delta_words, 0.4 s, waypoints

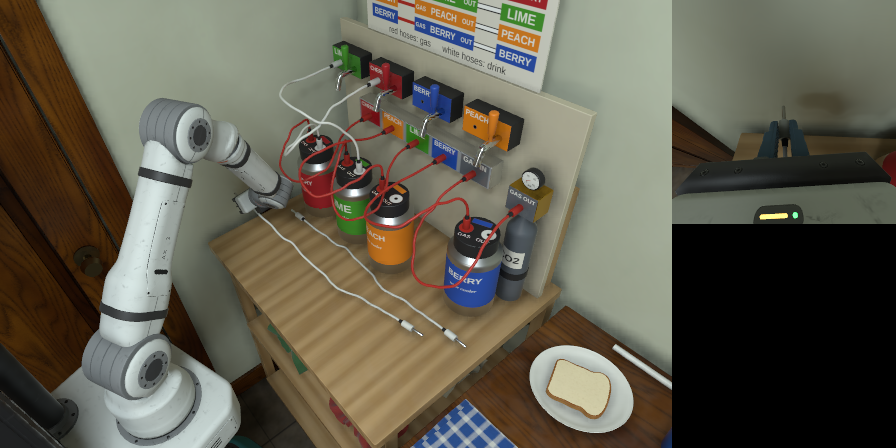R -335 833 1047, -56 55 62, 73 -3 69, 15. Base. Camera 966, -6 67 74, 100 9 0

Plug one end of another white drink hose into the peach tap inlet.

R left 51 up 146 near 34 tipnear 3 ccw 11 tipleft 2 close 14 B500500500
